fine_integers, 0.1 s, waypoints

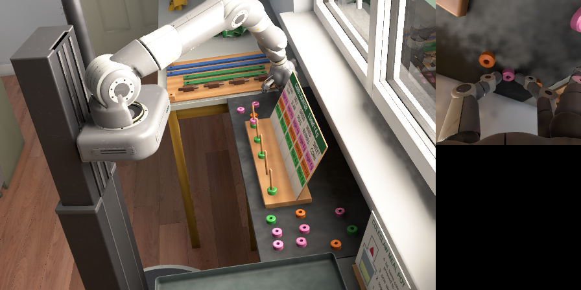R 517 583 24, 21 18 -96, -65 76 0, 26, tips 0 -26 176, 30 126 156, 0 23 178, -30 125 157. Camera 531 -1227 1083, -14 81 -56, 99 10 -11
51652,58323,2448,-10022,26962,1341,2561,0,-2620,17560,3035,12561,15618,0,2271,17817,-3034,12482,15678

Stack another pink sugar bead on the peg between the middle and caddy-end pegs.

51642,58338,2415,-10061,26993,1379,984,0,-2538,17520,3034,12399,15776,0,2013,17794,-3034,12378,15768
